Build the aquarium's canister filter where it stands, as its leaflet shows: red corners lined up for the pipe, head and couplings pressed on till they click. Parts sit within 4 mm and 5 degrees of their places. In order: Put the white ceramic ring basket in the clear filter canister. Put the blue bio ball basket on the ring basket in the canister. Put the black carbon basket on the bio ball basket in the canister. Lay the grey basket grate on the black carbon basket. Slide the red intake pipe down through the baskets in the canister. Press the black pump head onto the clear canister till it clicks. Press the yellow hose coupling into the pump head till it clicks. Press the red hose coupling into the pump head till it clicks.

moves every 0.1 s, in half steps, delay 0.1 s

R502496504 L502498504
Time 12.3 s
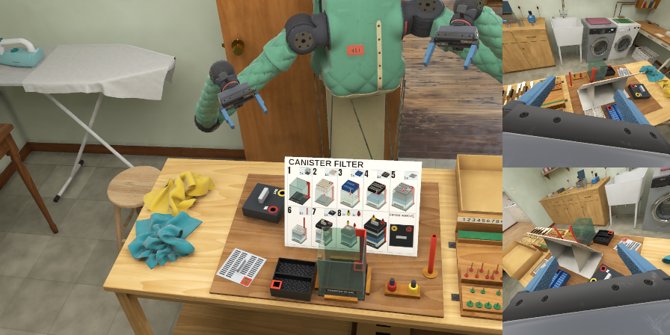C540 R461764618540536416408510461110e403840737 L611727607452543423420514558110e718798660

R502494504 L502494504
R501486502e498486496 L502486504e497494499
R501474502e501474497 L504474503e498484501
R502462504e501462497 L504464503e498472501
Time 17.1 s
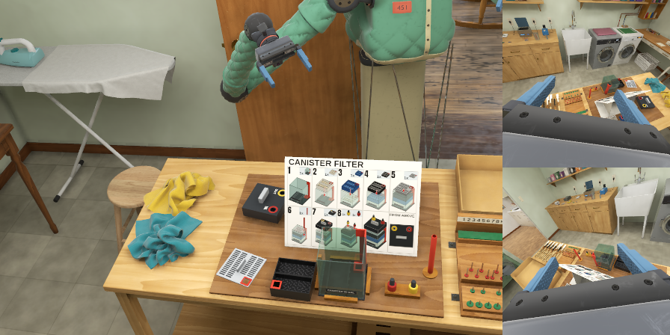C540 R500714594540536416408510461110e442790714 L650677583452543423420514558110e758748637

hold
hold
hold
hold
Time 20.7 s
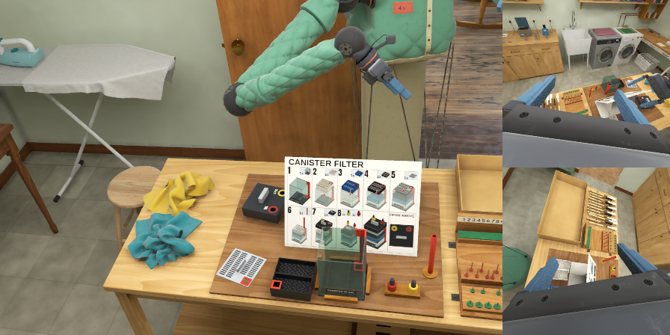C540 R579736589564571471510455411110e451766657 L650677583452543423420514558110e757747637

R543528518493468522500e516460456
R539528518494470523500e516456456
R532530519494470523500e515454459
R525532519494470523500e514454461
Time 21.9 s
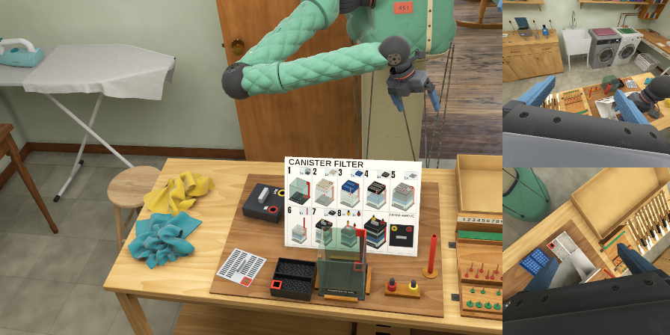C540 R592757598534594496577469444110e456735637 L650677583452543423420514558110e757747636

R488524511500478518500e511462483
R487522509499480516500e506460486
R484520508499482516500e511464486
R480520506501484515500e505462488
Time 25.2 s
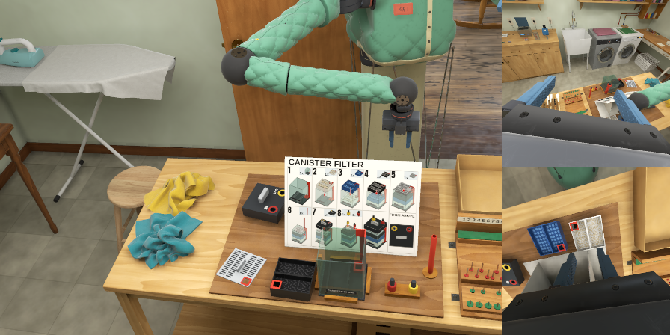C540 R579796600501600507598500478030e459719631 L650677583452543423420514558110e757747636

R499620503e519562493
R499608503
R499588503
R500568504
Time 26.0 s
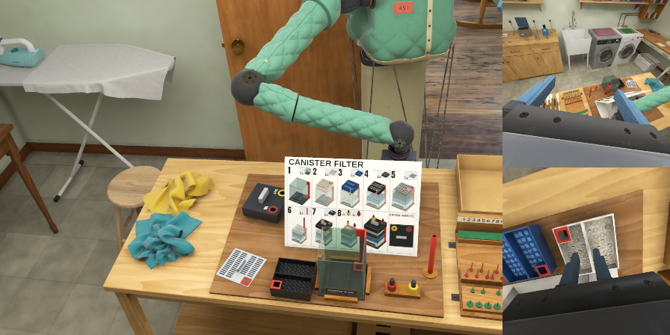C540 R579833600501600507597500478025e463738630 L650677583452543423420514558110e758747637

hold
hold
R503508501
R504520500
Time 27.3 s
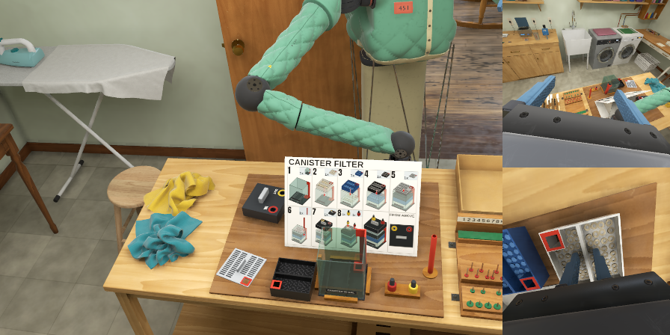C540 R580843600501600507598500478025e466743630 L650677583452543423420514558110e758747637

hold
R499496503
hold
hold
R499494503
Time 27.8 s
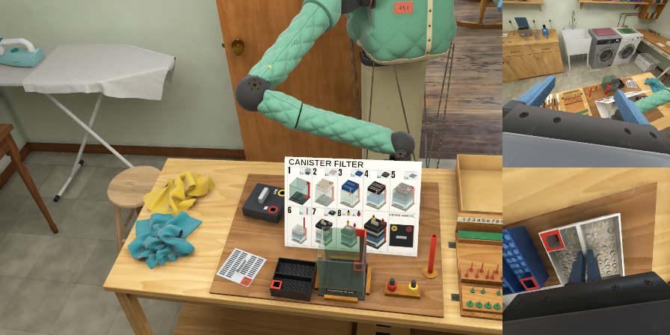C540 R580843600501600507598500478005e466743630 L650677583452543423420514558110e758747637

R500482504e504490494
R501464506e501480493
R502432508
R503404510
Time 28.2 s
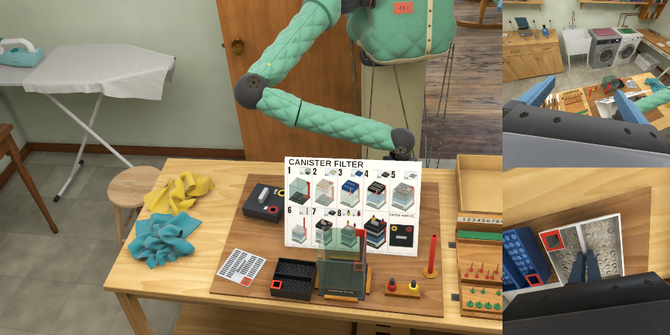C540 R580839601501600507598500478005e465741629 L650677583452543423420514558110e758747637

R504378512
R501372515500500500500
R503364514e490440498
R503362514e490438498
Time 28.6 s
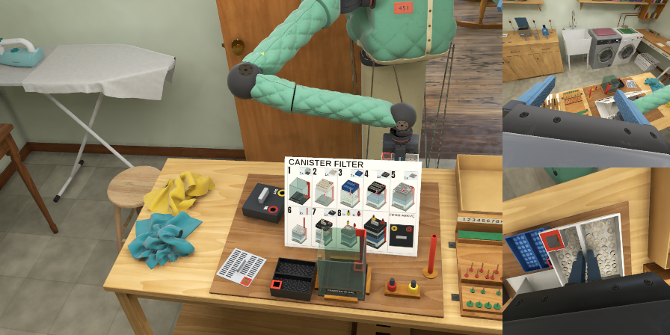C540 R581814603502600507598500478005e461731630 L650677583452543423420514558110e758747637

R502364513e495440498
R498366510500502500500e494440501
R486370491500512500500e486438507
R471378470499524498500e480450517
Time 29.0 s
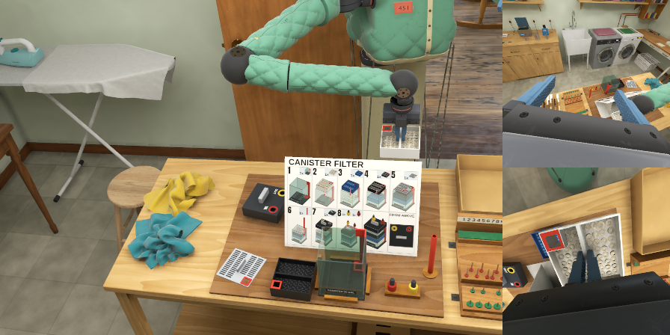C540 R580786605502600506597500477005e458717631 L650677583452543423420514558110e758747637

R456392444499536498500e474458524 Le500506504
R442408426497546499500e475466526
R432434411497552499500e477480525
R427450401497552499500e481488521
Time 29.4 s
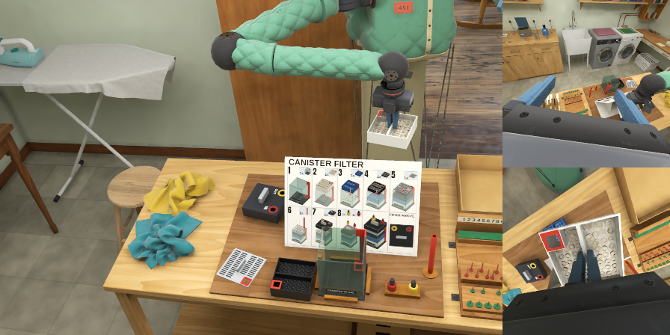C540 R570766592504600505587499450005e452707637 L650677583452543423420514558110e758747637

R424470395496552500500e486490516
R422486396496552500500
R422500396496552502500
R423510393496552502500
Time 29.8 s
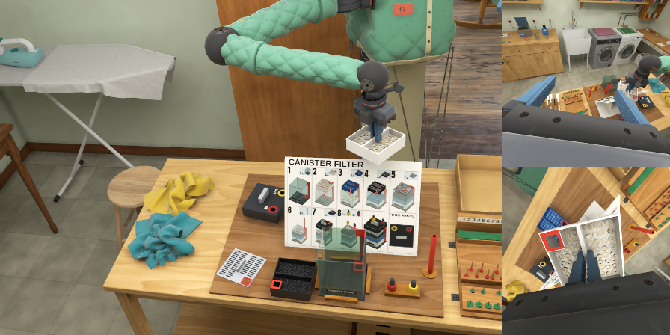C540 R554761570506600501562497421005e448705643 L650677583452543423420514558110e757747636

R426526399496550502500
R426534399496550502500e515516481
R429544401496550502500e524514472
R433552404495550503500
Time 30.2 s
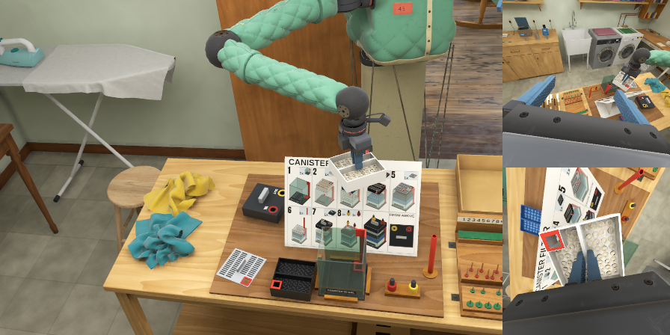C540 R536769545505600498525496403005e448707642 L649677583452543423420514558110e758746637

R433564409495552503500
R438566415496548502500
R442572422497544504500
R452570433497534504500
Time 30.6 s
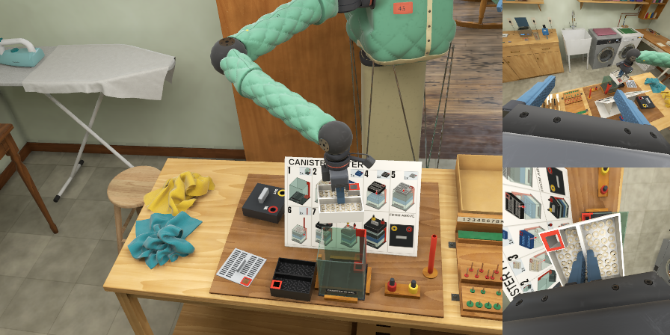C540 R523782528503600495493495400005e451712638 L649677583452543423420514558110e758747637

R466560450497522504500
R478552466498512501500
R489536483e527520477
R496524497e523516479
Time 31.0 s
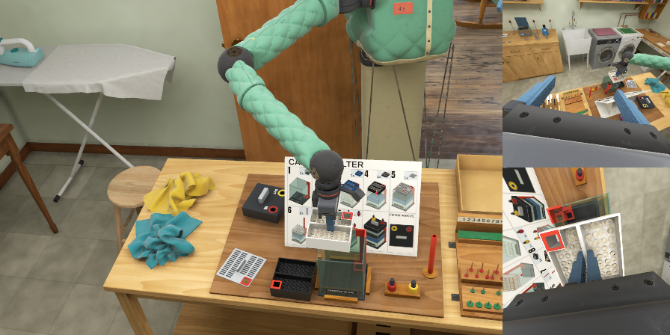C540 R515796518501600494478494403005e457718633 L649677583452543423420514558110e758747637

R503508501e520512483
R504502503e519508484
hold
hold
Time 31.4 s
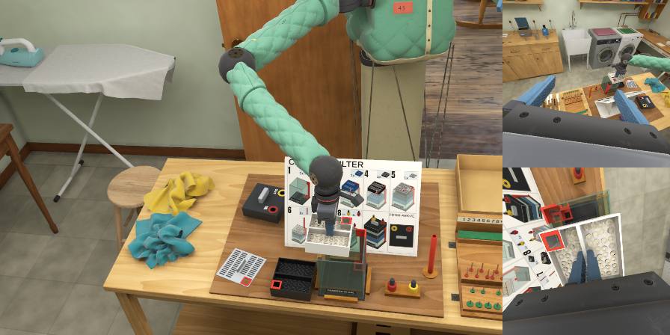C540 R515798518500600494479494402005e457718633 L649677583452543423420514558110e758747637

hold
hold
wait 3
R504492503
hold
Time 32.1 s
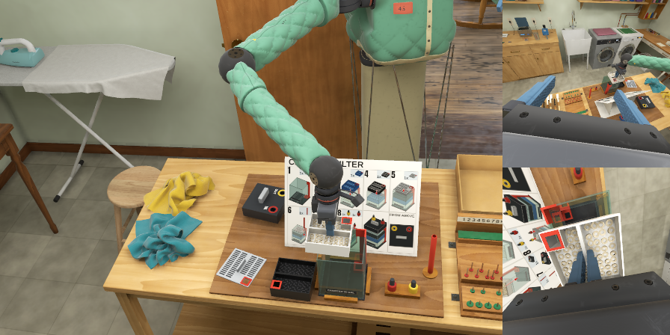C540 R515798518501600494479494402005e457718633 L649677583452543423420514558110e758747637

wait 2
R504494503
R507494501
R511496499
R513496498
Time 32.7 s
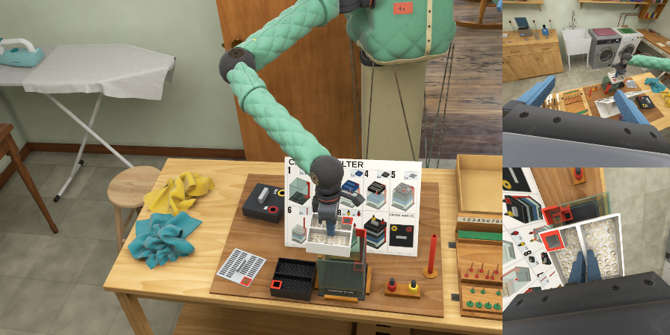C540 R516798517501600494479494402005e457718632 L649677583452543423420514558110e758747637

R513496500
R512494501
R511496499
R511496499
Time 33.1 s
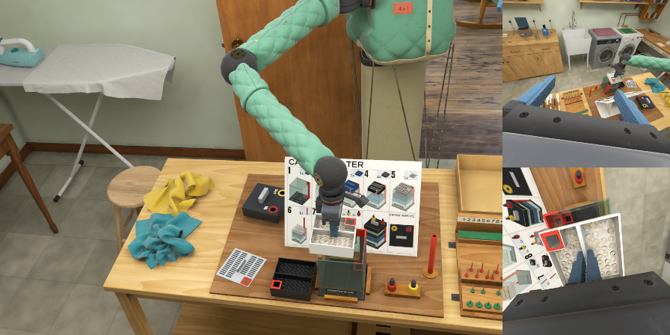C540 R518798517500600494479494402005e459719631 L650677583452543423420514558110e758747637

R513496498
R513494498499500503500
R513496500
R513496500
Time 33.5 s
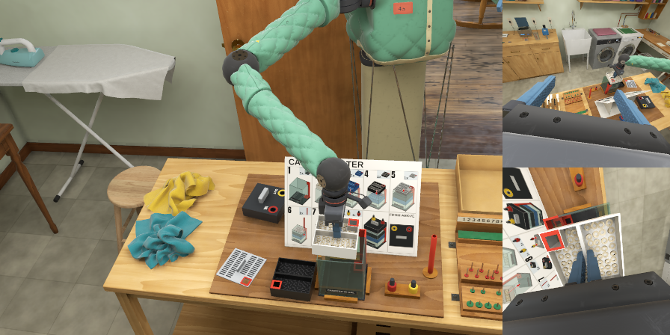C540 R520798516500600494479494402005e460719630 L649677583452543423420514558110e758747637

R512496501
R511496499
R509500500
R505502502
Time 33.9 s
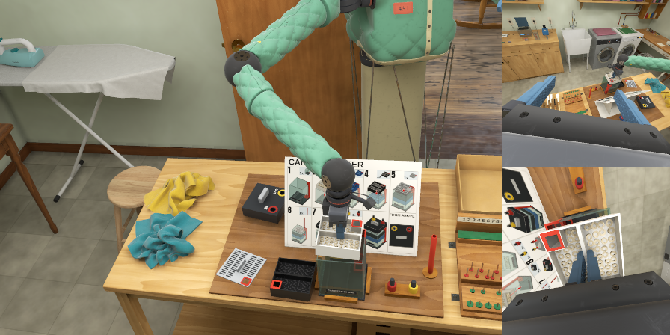C540 R523799515499600494479494402005e462719629 L649677583452543423420514558110e758747637

R505504504
R507502505
R508500507
R508500507
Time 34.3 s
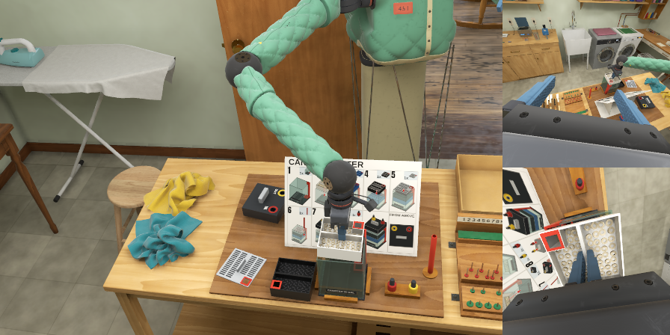C540 R524801515499600494479494402005e462720628 L649677583452543423420514558110e758747637

R505502504502500499500
R502504504503500496500
R501504502504500494500
R500506500502500495500
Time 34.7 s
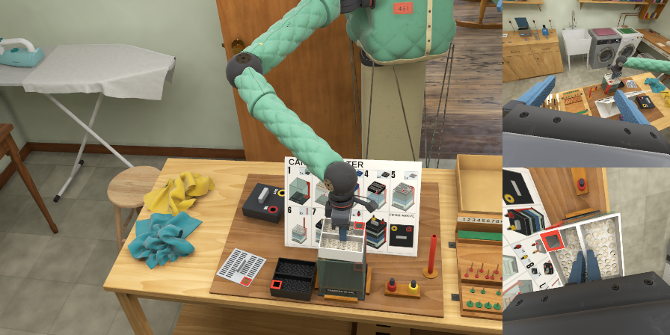C540 R524802516501600495479495402005e462721628 L649677583452543423420514558110e758747637

R500506500502500495500
R501504502504500495500
R499504503504500495500
R498504501
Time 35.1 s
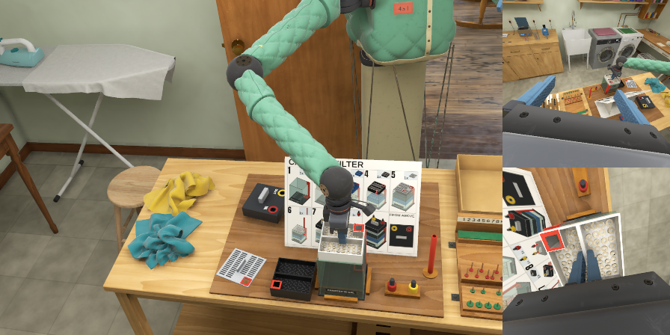C540 R524805515505600497479499402005e463723628 L649677583452543423420514558110e758747637

R501502502501500497500
hold
R502494504
hold
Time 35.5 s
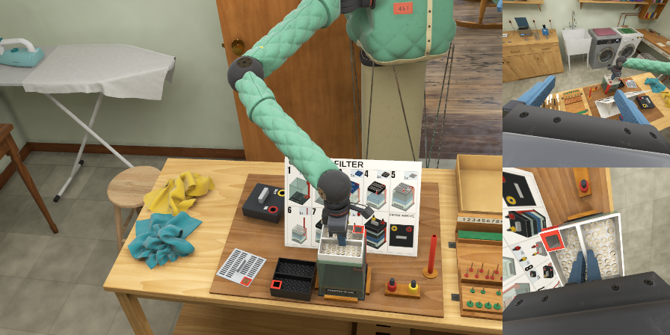C540 R523806515507600499479500402005e463724628 L649677583452543423420514558110e758747637

hold
R501504502
R501516502
R502538504
R502554504
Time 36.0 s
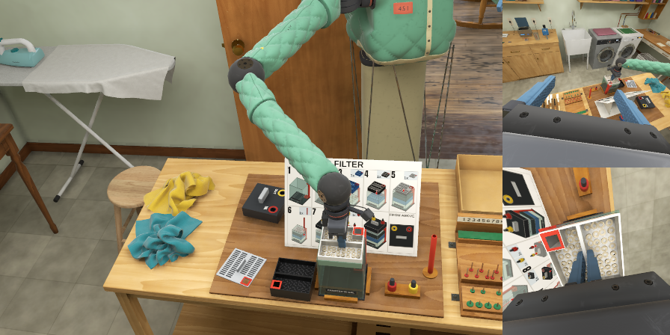C540 R523809515507600499479500402005e463725628 L649677583452543423420514558110e758747637

R501566502
R501566502
R502568504
R500566504e535536480
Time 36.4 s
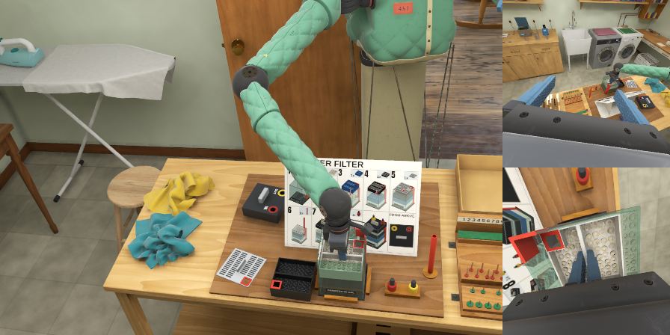C540 R523826515507600499479500402005e466733627 L649677583452543423420514558110e758747637

R502558504
R501546502
R501532502
R499520503
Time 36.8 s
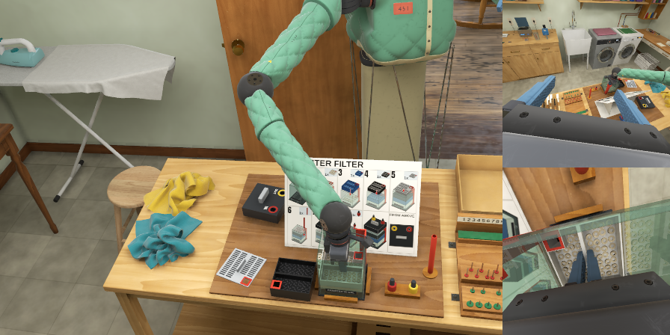C540 R523837515507600499479500402005e469737625 L649677583452543423420514558110e758747637

R502506504
hold
hold
hold
hold
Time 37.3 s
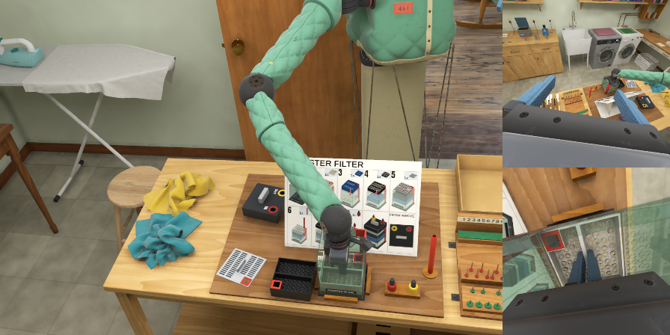C540 R523839515507600499479500402005e470739625 L650677583452543423420514558110e758747637

hold
R501498502500500500520
hold
hold
hold
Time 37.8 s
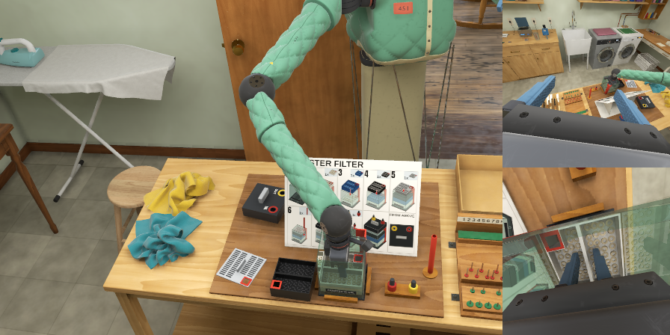C540 R523839515507600499479500402025e470739625 L650677583452543423420514558110e758747637

R502490504
R502478504
R501458502
R501434502
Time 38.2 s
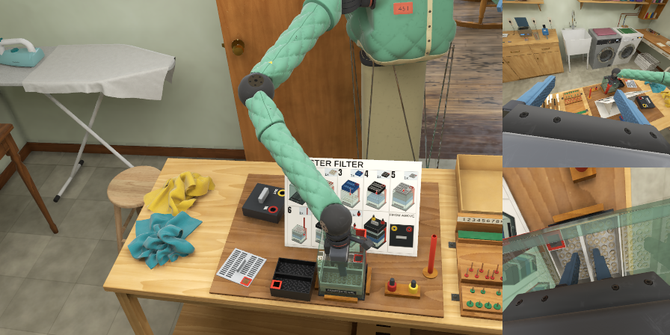C540 R523837515507600499479500402025e469738625 L650677583452543423420514558110e758747637

R499414503
R501400502
R502398504
R504396503
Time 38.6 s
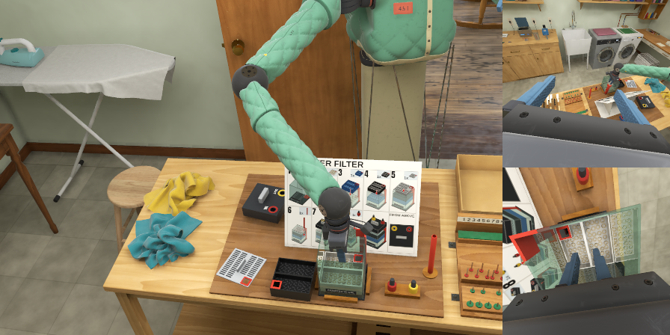C540 R523816515507600498479500402025e464729627 L649677583452543423420514558110e758747637

R503398510500498500500e498458496
R505398527500490500500
R509396549500482500500
R512400572501470502500
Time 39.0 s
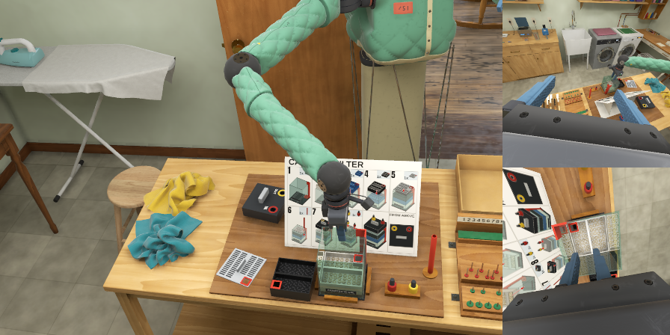C540 R524798519507600498483499401025e461721630 L650677583452543423420514558110e758747637

R517404590503458501500
R520416600502452499500
R521428606502450499500
R523438614502450499500e466480538
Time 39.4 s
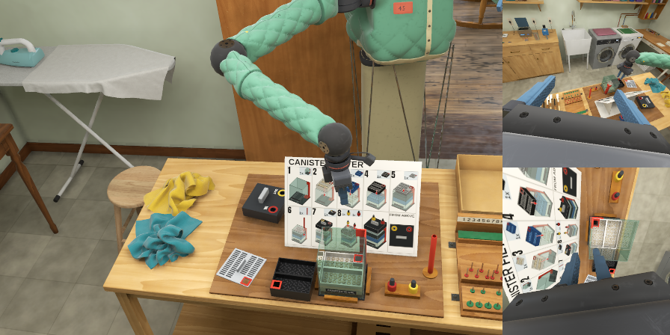C540 R527780537507600500513499401025e451714639 L649677584452543423420514558110e758747637

R523446619502450499500e466480542
R523460623503450501500
R525472629503448501500
R525484629502450499500
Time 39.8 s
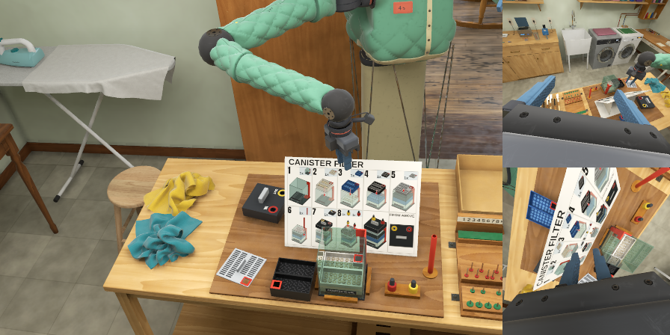C540 R532770562506600503548500412025e441709650 L649677583452543423420514558110e758747637

R525498627502450499500e476504537
R524512629502448499500e478504536
R525526627502448499500e479510533
R524544621503448501500e484518526
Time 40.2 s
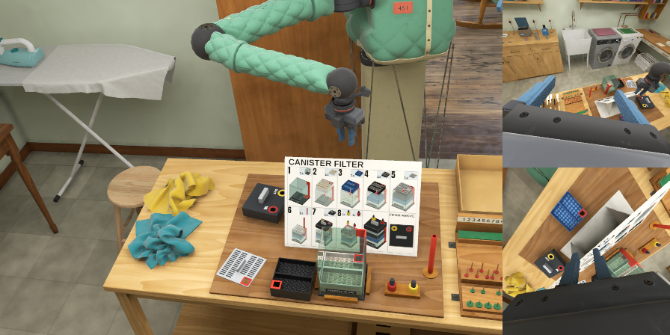C540 R536771588505600505576500435025e434709661 L649677583452543423420514558110e758747637

R522562612501448502500e491524518
R518578601500450500500e494528514
R515590582502456499500
R512606563502466499500
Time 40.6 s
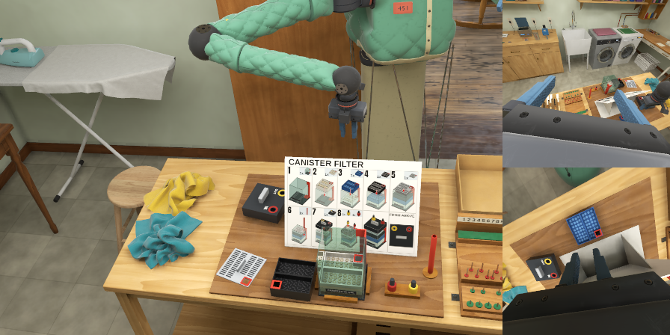C540 R540785609502600506594500466025e430713668 L650677583452543423420514558110e758747637

R508616538502478499500
R503624514
R501616497500496500500e519540472
R499608494e519536472
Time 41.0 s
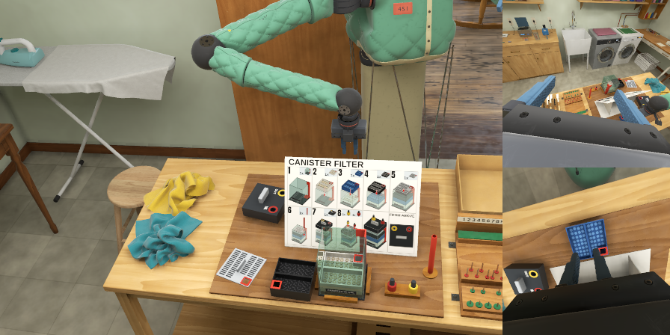C540 R541810615501600507598500479025e431722668 L649677583452543423420514558110e757747636

R499592494e519534475
R500574496e518532477
R500554496e518522477
R499538498e512518485
